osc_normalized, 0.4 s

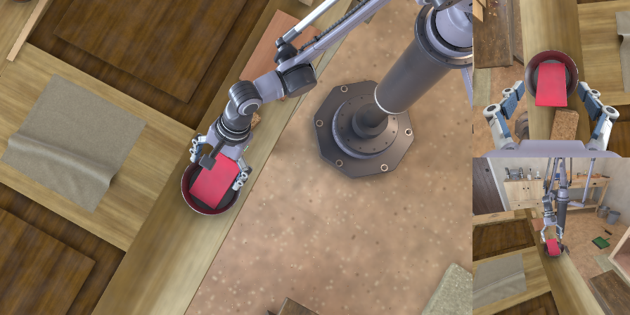R 561 202 98, 32 36 -88, 71 -70 -3, 96. Camera 552 401 1226, -3 -19 -98, -98 18 0

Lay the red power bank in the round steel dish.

[-0.152, -0.157, 0.320, 0.223, -0.232, -0.014, -0.99]
